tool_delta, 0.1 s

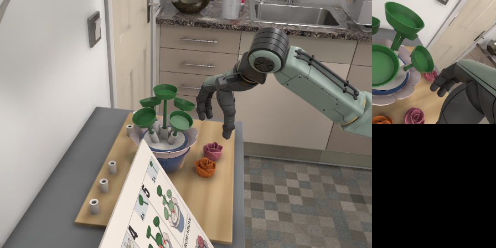R 99 488 805, 0 100 0, -47 0 88, 77, tips 20 8 148, 31 104 150, 9 104 150, -13 48 80. Camera 603, 3 52 85, 100 -5 0

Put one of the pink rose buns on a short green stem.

R500499524500500505499t500500500i500500500m500500500r500500500
